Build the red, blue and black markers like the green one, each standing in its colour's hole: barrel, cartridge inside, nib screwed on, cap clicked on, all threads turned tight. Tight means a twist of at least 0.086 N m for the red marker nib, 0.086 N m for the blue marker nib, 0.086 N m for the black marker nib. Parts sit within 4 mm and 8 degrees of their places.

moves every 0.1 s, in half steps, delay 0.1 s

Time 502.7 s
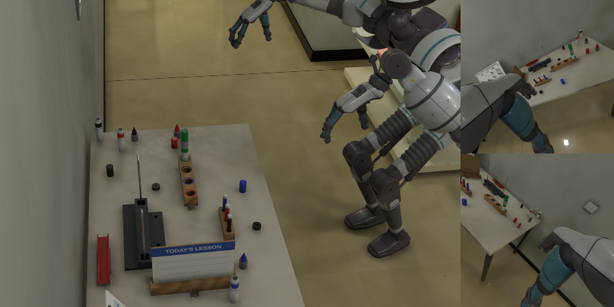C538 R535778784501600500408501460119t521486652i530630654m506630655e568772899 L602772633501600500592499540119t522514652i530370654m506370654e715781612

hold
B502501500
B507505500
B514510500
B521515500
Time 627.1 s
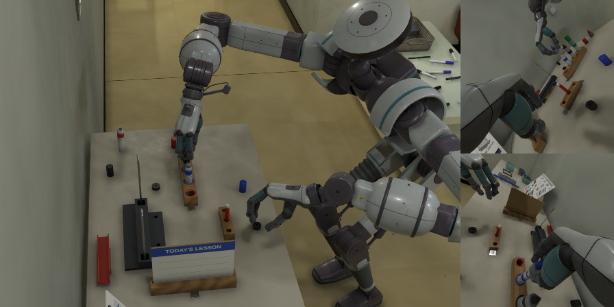C538 R481802640500600500464500407016t522539653i534576654m509576654e499764777 L535809572450586485581540458031t521467653i534416655m509416654e688776529

L463502549488532512500
L463502549488532512500e454526491
L465502550487532514500
L465502550487532514500
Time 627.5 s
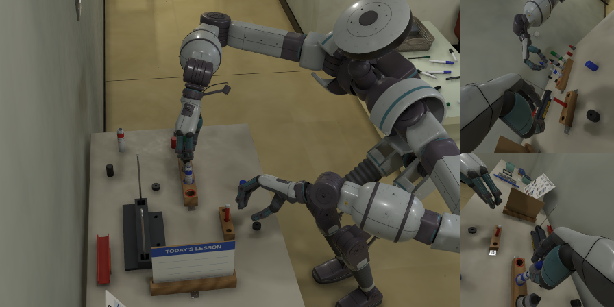C538 R481801640500600500464500407016t522539653i534576654m509576654e499764777 L527809583440579491564542436031t521467653i534416655m509416654e678782527

L463504549488532512500
L463504549488534512500
L463504549488534512500
L463502549487532514500
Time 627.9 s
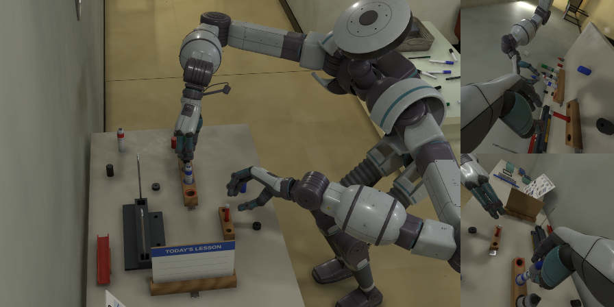C538 R481802640500600500464500407016t522539653i534576654m509576654e499764777 L519809595431573500542540419031t521467653i534416655m509416654e665790526

L463502549487532514500
L464504548486532511500
L464502548486532511500
L463502545488532512500e429538513
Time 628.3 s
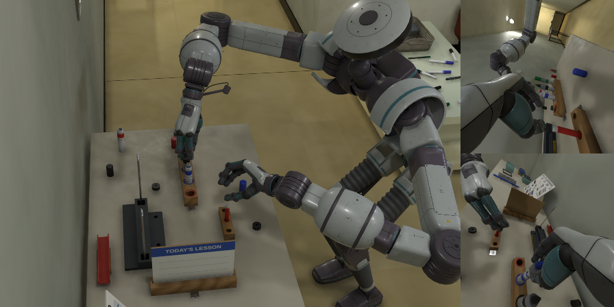C538 R481802640500600500464500407016t522539653i534576654m509576654e499764777 L510810606426566511517535408031t521467653i534416655m509416654e650800528

Re501492503 L464504543488532512500
L467504540485532513500
L471506537485532513500
L471508536488530512500
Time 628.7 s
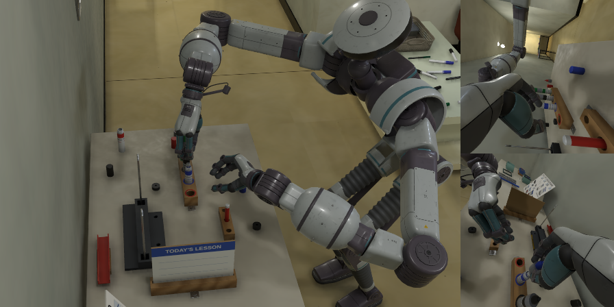C538 R481801640500600500463500407016t522539653i534576654m509576654e499763777 L503810616424560524490526404031t521467653i534416655m509416654e635808532

L472510534488530512500
L476510531488532512500
L476510529486530511500e440512522
L475514528486530511500e440506522
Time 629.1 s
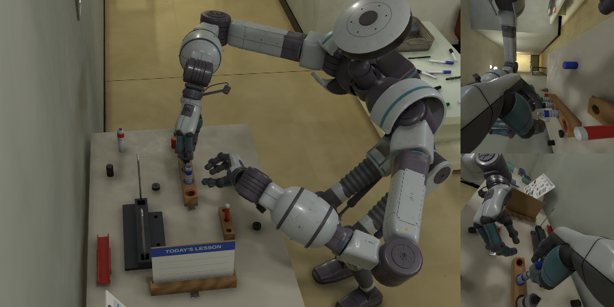C538 R481802640500600500463500407016t522539653i534576654m509576654e499763777 L497812623425556537466515407031t521467653i534416655m509416654e622813538

L470524533487528510500e438510527
L467538540490526509500e438518532
L474544530490522509500e453518527
L486540516492518508500e472514518
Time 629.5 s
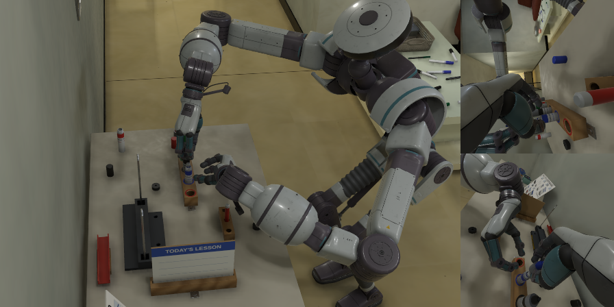C538 R481802640500600500463500407016t522539653i534576654m509576654e499763777 L491818631430553547446504416031t521467653i534416655m509416654e609817544

L496522505496510505500
L500508500
hold
hold
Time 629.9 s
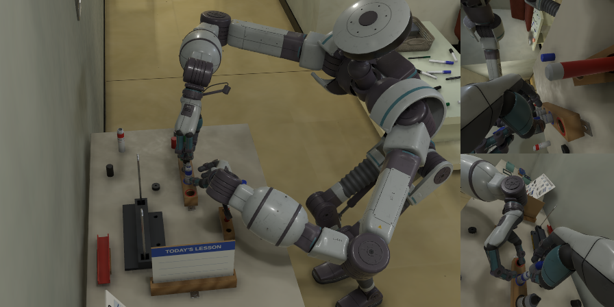C538 R481801640500600500464500407016t522539653i534576654m509576654e499763777 L490822632431552550441500419031t521467653i534416655m509416654e608818545

R497510503 L492504508
R496520505 L485506513
R497524503 L480508515
R497524501 L481508514
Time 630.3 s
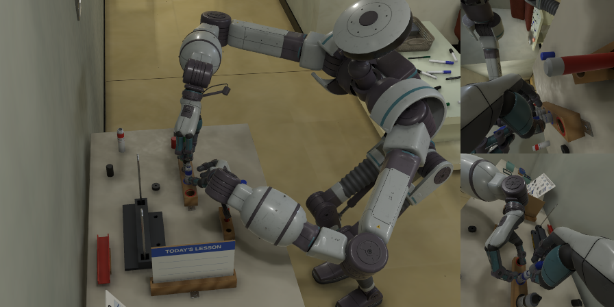C538 R480804640500600500464500407016t522539653i534576654m509576654e499764778 L488823634432553550441500419031t521467653i534416655m509416654e605818547

R500524500 L481508514
R502524501 L481508514
R500524500 L483508514
R500522500 L485508513t500498500i500502500m500501500
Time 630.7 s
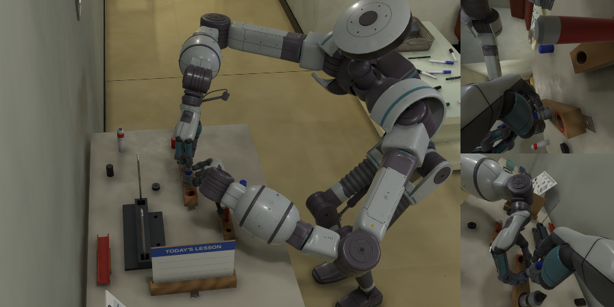C538 R480809640500600500463500407016t522539653i534576654m509576654e499767779 L484825637431553550441500419031t521467653i534416655m509416654e601820549

R500520500 L490506509t500494500i500505500m500505500
R500516500500506500500 L494502504
R500510500500532500500e499508497 Lt500495500i500505500m500505500
R502506501500562500500e495504482 Lt500501500i500505500m500505500
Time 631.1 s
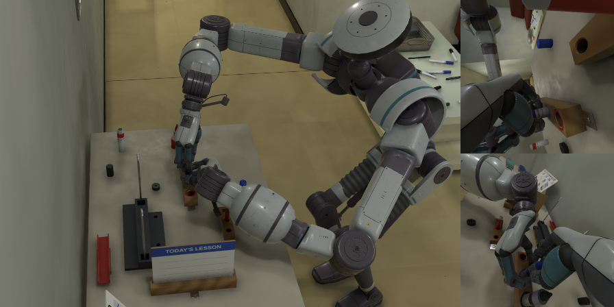C538 R480813640500600500459500409016t522539653i534576654m509576654e499769778 L482826639431553550441500419022t521463653i534420655m509421654e600820551

R503506499500578500500 Li500505500m500505500
R501506498500588500500 Li500500499m500505500
R498506499502594501500 Lt500495499i500502499m500501499
R500508500503598499500e481480409 L499502497t501488497i499505498m499502498
